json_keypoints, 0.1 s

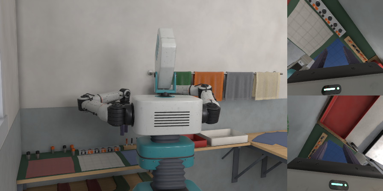R 542 -117 172, 0 0 -100, -80 -60 0, 68. L 492 150 145, 0 0 -100, 91 -41 0, 68. Base. Camera -1208 361 609, 97 -19 -13, -19 -98 2
{"right": {"points": [542.0, -116.2, 291.8, 577.4, -90.2, 171.8, 507.3, -143.3, 171.8]}, "left": {"points": [492.0, 149.8, 264.6, 532.0, 132.0, 144.5, 452.0, 168.5, 144.6]}, "base": [0.0, 0.0, 0.000]}

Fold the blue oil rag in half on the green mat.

{"right": {"points": [542.8, -103.8, 282.0, 578.0, -82.6, 162.0, 507.8, -125.1, 162.0]}, "left": {"points": [496.0, 151.5, 258.2, 535.6, 139.9, 138.1, 456.1, 163.8, 138.3]}}
